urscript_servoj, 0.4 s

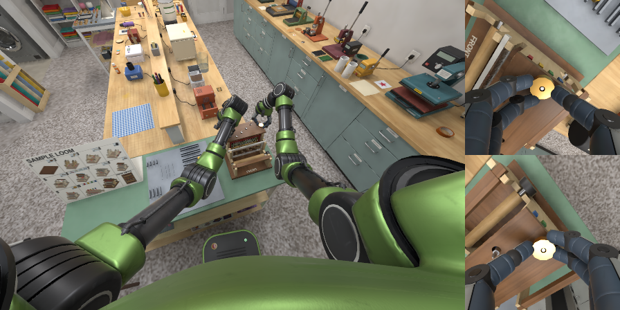R joints 12 36 73 38 -97 112, 689 -283 220, -1 -1 -100, -43 -90 2, 16, tips 0 -18 144, 12 13 145, -12 17 146. L joints -33 42 62 -37 -91 -111, 659 -74 221, -1 -1 -100, 75 66 -2, 15, tips 0 18 144, 12 -18 146, -12 -9 145. Torso joints 768. Base. Camera 106 -15 899, 51 -9 -85, -17 -99 0
servoj([0.2070, 0.6344, 1.2744, 0.6652, -1.6915, 1.9632]) # right
rq_move(222) # right
set_thumb([0.000, -0.018, 0.144]) # right
set_index([0.012, 0.013, 0.145]) # right
set_middle([-0.012, 0.017, 0.146]) # right
servoj([-0.5726, 0.7415, 1.0837, -0.6510, -1.5925, -1.9452]) # left
rq_move(226) # left
set_thumb([0.000, 0.018, 0.144]) # left
set_index([0.012, -0.018, 0.146]) # left
set_middle([-0.012, -0.009, 0.145]) # left
set_torso([0.768])
set_base([0.000, 0.000, 0.0000])

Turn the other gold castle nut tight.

servoj([0.1514, 0.5104, 1.4833, 0.2986, -1.3530, 2.7143]) # right
rq_move(249) # right
set_thumb([0.000, -0.016, 0.143]) # right
set_index([0.012, 0.012, 0.145]) # right
set_middle([-0.012, 0.016, 0.145]) # right
servoj([-0.5159, 0.6108, 1.3151, -0.2686, -1.2732, -2.7456]) # left
rq_move(228) # left
set_index([0.012, -0.018, 0.145]) # left
set_middle([-0.012, -0.010, 0.145]) # left
set_base([0.000, 0.000, 0.0002])
